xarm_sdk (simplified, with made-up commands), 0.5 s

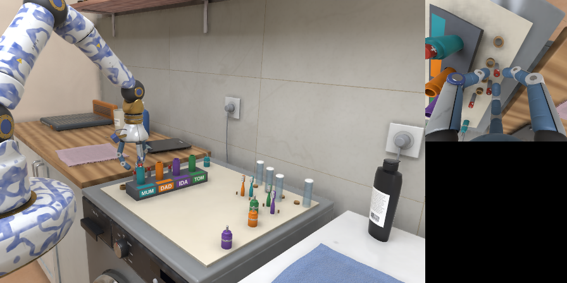R 484 167 71, -1 0 -100, 15 99 0, 27, tips 0 -21 146, 19 11 146, -19 11 147. Base. Camera -28 -754 441, 66 70 -26, 73 -68 3
arm.set_servo_cartesian([483.8, 166.7, 71.5, -179.8, -0.6, 171.4])
arm.set_gripper_position(164)
arm.move_thumb(0.0, -21.3, 146.1)
arm.move_index(18.8, 10.7, 146.2)
arm.move_middle(-19.0, 11.1, 146.6)
base.move(0.0, 0.0, 0.0)

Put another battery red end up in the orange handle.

arm.set_servo_cartesian([483.5, 166.1, 57.2, -179.8, -0.6, 171.4])
arm.set_gripper_position(155)
arm.move_thumb(0.0, -19.4, 146.1)
arm.move_index(16.9, 9.7, 146.2)
arm.move_middle(-17.0, 9.6, 146.6)
base.move(-0.1, 0.2, 0.0)
